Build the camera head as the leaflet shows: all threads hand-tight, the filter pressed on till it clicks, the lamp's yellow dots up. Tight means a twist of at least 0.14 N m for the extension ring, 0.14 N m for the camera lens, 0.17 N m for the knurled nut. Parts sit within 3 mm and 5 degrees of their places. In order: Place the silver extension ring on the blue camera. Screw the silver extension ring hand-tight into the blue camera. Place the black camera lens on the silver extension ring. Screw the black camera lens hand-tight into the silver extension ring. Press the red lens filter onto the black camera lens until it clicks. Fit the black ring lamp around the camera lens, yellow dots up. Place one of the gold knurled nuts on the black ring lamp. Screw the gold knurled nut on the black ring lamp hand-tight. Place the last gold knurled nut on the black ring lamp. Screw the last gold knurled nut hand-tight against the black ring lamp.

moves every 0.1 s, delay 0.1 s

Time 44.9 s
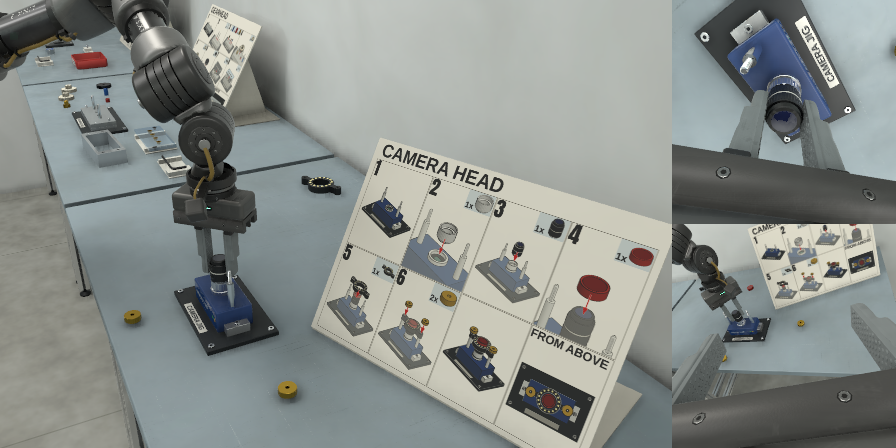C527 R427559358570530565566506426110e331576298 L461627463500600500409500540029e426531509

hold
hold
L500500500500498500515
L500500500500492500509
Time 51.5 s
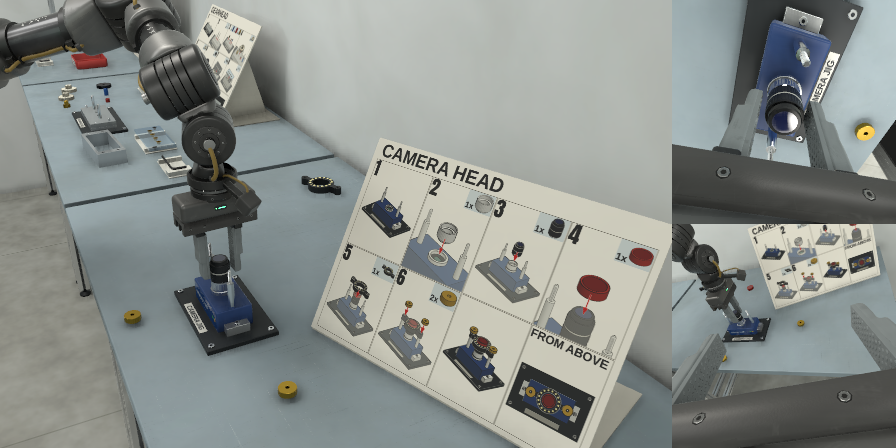C527 R427559358570530565566506426110e331576298 L461627463500600500419500441038e429540513

L499500500500440500500e499497500
L499500500500440500500
L500500500500440500500e500501499
L500500500501440500500e499498498
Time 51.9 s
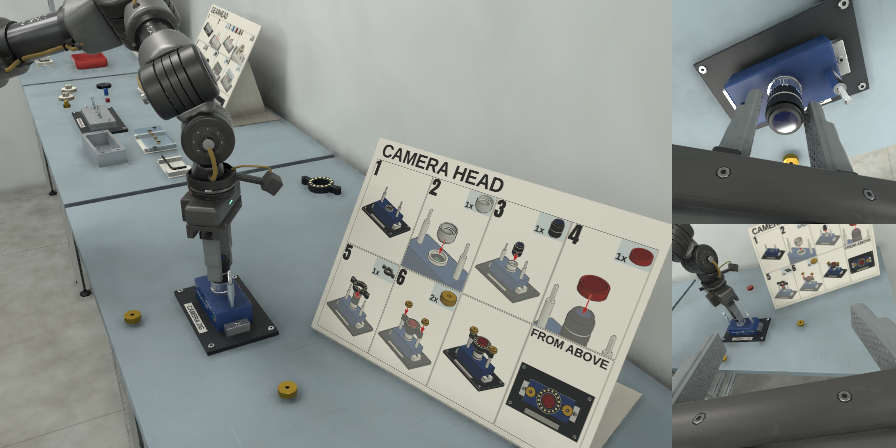C527 R427559357570530565566506426110e331576298 L461627463500600500495500400038e429540513

L500499500501441500500e500500497
L500500500500441500500e500499499
L500500501500440500500e500500501
L500500500500440500500e499498500
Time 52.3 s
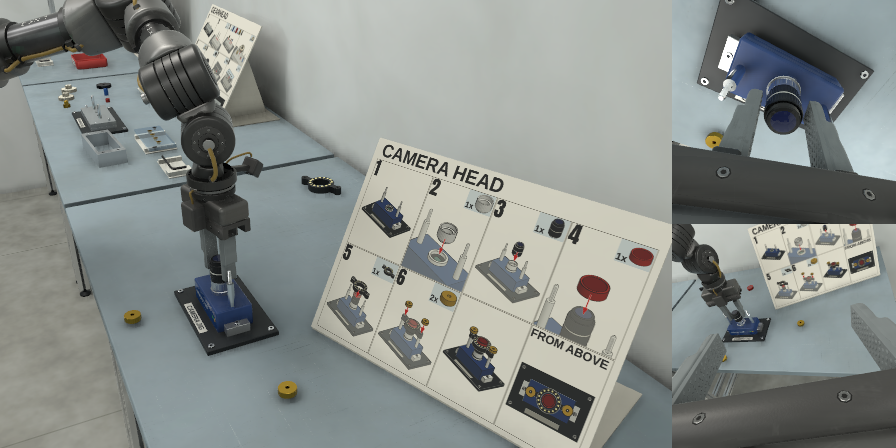C527 R427559357570530565566506426110e331576298 L461627463500600500574500432038e429540512

L500500500500440500500e500500500
L499499500500441500500e500500501
L499500500500440500500e500501501
L500500500500440500500e500501500
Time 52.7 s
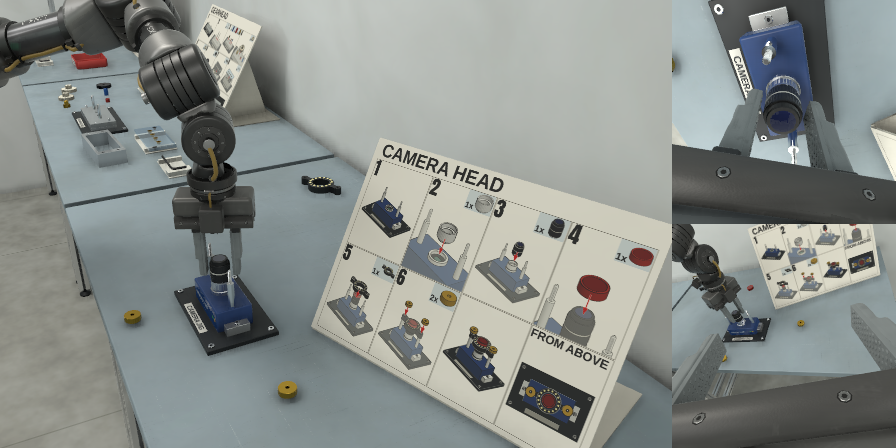C527 R427559358570530565566506426110e331576298 L461627463500600500599500514038e429539512

L500500500500440500500e500500500
L500500500500445500462
L500500501500467500500
L500500501500495500500
